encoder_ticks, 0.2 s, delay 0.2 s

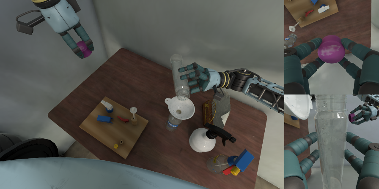R joints 68 44 -94 79 -3 69 72, 459 -46 228, -24 97 1, 10 2 100, 41, tips 19 -29 130, 19 28 131, -19 28 130, -19 -28 131. L joints 104 74 -78 120 -74 101 99, 404 272 355, 13 -11 -98, 64 77 0, 29, tips 18 22 130, 19 -23 130, -19 -18 130, -19 17 130. Torso joints 708. Base. Head 14 58. Camera 121 17 625, 51 13 -85, 24 -97 0
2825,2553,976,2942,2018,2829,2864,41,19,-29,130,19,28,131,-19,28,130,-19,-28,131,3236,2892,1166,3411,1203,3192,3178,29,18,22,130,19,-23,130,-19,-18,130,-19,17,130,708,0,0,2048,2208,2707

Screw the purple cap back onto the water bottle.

2826,2554,976,2943,2018,2829,2863,26,19,5,115,19,-20,102,-19,-19,103,-19,20,103,3236,2892,1166,3411,1204,3192,3178,14,17,-9,115,25,23,95,-12,23,104,-12,-23,103,708,0,0,2048,2208,2706
